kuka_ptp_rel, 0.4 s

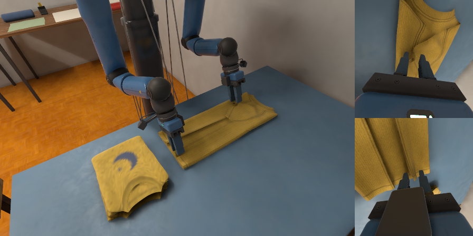R joints -11 -6 118 -5 -88 -80, 476 -155 814, 42 0 -91, 91 1 42, 28. L joints -5 -21 132 -2 -86 -85, 388 198 820, 42 0 -91, 91 0 42, 28. Torso joints 631. Base. Camera 834 -333 1362, -63 33 -70, 51 86 -5

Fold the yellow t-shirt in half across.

R: PTP_REL {A1 0.22, A2 1.81, A3 -0.68, A4 0.85, A5 -4.80, A6 -0.26}
L: PTP_REL {A1 0.46, A2 2.13, A3 -0.22, A4 0.65, A5 -6.02, A6 -0.39}
